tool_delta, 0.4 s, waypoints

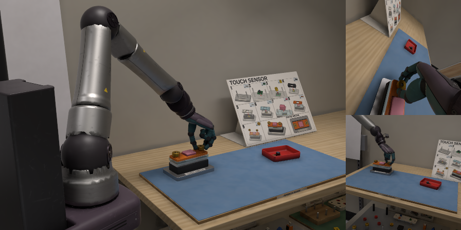R 91 473 1319, -1 100 1, 95 1 32, 20, tips 16 30 124, 24 64 125, 6 65 125, -10 43 56, -22 42 50. Base. Camera 571, 0 26 96, 100 1 0

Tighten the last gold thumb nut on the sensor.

R500500500499500613485t502517494i499492497m500490496r500499500l500500500 B500501500
